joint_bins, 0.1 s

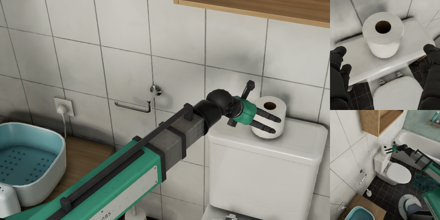R joints -24 64 64 0 -43 90, 771 319 927, 67 30 -68, 41 -91 0, 126, tips 18 -74 147, 18 74 147, -18 74 147, -18 -74 147. Torso joints 764. Camera 44 -753 2053, 28 70 -65, 91 -41 -4

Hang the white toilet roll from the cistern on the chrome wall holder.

128 128 128 128 129 128 255 128 128 128 128 128 128 128 128 128 128 128 128 125
